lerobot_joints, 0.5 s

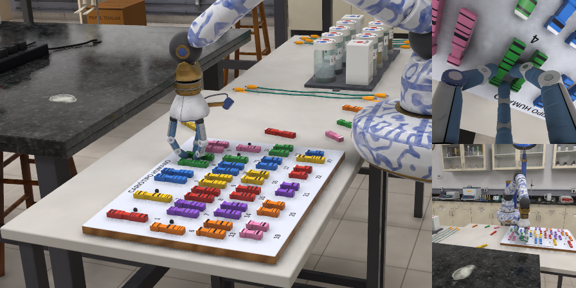R joints -33 51 -15 80 14 50 -75, 569 219 890, 1 -1 -100, 1 100 -1, 18, tips 0 -18 146, 14 8 146, -15 9 146. Torso joints 579. Base. Camera -128 1631 1506, 38 -85 -35, -92 -39 -5
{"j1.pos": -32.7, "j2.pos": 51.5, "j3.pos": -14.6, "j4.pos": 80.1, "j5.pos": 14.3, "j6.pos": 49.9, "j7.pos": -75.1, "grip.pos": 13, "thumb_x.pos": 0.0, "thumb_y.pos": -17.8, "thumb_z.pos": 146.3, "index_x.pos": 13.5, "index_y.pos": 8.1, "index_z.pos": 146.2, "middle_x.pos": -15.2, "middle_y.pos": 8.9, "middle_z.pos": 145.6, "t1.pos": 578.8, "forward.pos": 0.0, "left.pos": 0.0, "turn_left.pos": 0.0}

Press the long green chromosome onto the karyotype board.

{"j1.pos": -32.8, "j2.pos": 51.7, "j3.pos": -14.5, "j4.pos": 80.1, "j5.pos": 14.3, "j6.pos": 49.7, "j7.pos": -75.0, "grip.pos": 12, "thumb_x.pos": 0.0, "thumb_y.pos": -17.9, "thumb_z.pos": 146.3, "index_x.pos": 13.9, "index_y.pos": 8.1, "index_z.pos": 146.2, "middle_x.pos": -15.3, "middle_y.pos": 9.5, "middle_z.pos": 145.6, "t1.pos": 578.8, "forward.pos": -0.1, "left.pos": -0.1, "turn_left.pos": 0.0}
